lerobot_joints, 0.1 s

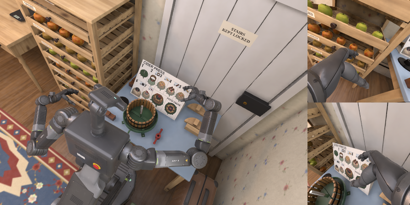R joints 84 59 -42 83 112 -75 26, 555 -272 295, -16 74 -65, 97 22 1, 83, tips 15 0 125, 23 98 126, 6 99 125, -10 40 66, -21 39 60. L joints -32 21 61 120 96 -65 12, 281 436 23, 41 -71 -57, -86 -50 0, 96, tips 15 12 123, 21 -106 124, 4 -106 125, -13 -107 122, -28 -104 102. Torso joints 175. Base. Camera -195 -322 1225, 53 17 -83, 47 -87 13
{"right_j1.pos": 84.2, "right_j2.pos": 59.5, "right_j3.pos": -41.7, "right_j4.pos": 82.5, "right_j5.pos": 112.3, "right_j6.pos": -75.2, "right_j7.pos": 26.0, "right_grip.pos": 86, "right_thumb_x.pos": 14.9, "right_thumb_y.pos": 0.4, "right_thumb_z.pos": 124.8, "right_index_x.pos": 23.4, "right_index_y.pos": 97.9, "right_index_z.pos": 125.6, "right_middle_x.pos": 6.0, "right_middle_y.pos": 98.5, "right_middle_z.pos": 125.2, "right_ring_x.pos": -9.8, "right_ring_y.pos": 40.0, "right_ring_z.pos": 66.4, "right_little_x.pos": -21.3, "right_little_y.pos": 39.3, "right_little_z.pos": 59.6, "left_j1.pos": -31.5, "left_j2.pos": 20.7, "left_j3.pos": 60.6, "left_j4.pos": 120.3, "left_j5.pos": 96.3, "left_j6.pos": -65.0, "left_j7.pos": 12.3, "left_grip.pos": 100, "left_thumb_x.pos": 15.0, "left_thumb_y.pos": 12.0, "left_thumb_z.pos": 123.1, "left_index_x.pos": 21.1, "left_index_y.pos": -105.6, "left_index_z.pos": 124.2, "left_middle_x.pos": 4.0, "left_middle_y.pos": -106.2, "left_middle_z.pos": 125.3, "left_ring_x.pos": -12.6, "left_ring_y.pos": -106.9, "left_ring_z.pos": 121.5, "left_little_x.pos": -28.1, "left_little_y.pos": -104.4, "left_little_z.pos": 102.2, "t1.pos": 175.1, "forward.pos": 0.0, "left.pos": 0.0, "turn_left.pos": 0.0}

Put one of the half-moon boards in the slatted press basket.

{"right_j1.pos": 89.2, "right_j2.pos": 53.7, "right_j3.pos": -42.9, "right_j4.pos": 64.8, "right_j5.pos": 111.5, "right_j6.pos": -91.5, "right_j7.pos": 1.0, "right_grip.pos": 68, "right_thumb_x.pos": 14.9, "right_thumb_y.pos": 10.4, "right_thumb_z.pos": 124.8, "right_index_x.pos": 23.4, "right_index_y.pos": 86.9, "right_index_z.pos": 125.6, "right_middle_x.pos": 6.0, "right_middle_y.pos": 86.5, "right_middle_z.pos": 125.1, "right_ring_x.pos": -10.1, "right_ring_y.pos": 39.7, "right_ring_z.pos": 66.9, "right_little_x.pos": -21.4, "right_little_y.pos": 38.7, "right_little_z.pos": 59.8, "left_j1.pos": -31.5, "left_j2.pos": 20.7, "left_j3.pos": 60.6, "left_j4.pos": 120.3, "left_j5.pos": 96.4, "left_j6.pos": -65.0, "left_j7.pos": 12.3, "left_grip.pos": 100, "left_thumb_x.pos": 15.0, "left_thumb_y.pos": 11.9, "left_thumb_z.pos": 123.1, "left_index_x.pos": 21.1, "left_index_y.pos": -105.6, "left_index_z.pos": 124.2, "left_middle_x.pos": 4.0, "left_middle_y.pos": -106.2, "left_middle_z.pos": 125.3, "left_ring_x.pos": -12.6, "left_ring_y.pos": -106.9, "left_ring_z.pos": 121.5, "left_little_x.pos": -28.2, "left_little_y.pos": -104.4, "left_little_z.pos": 102.2, "t1.pos": 175.1, "forward.pos": -0.1, "left.pos": 0.1, "turn_left.pos": 0.0}
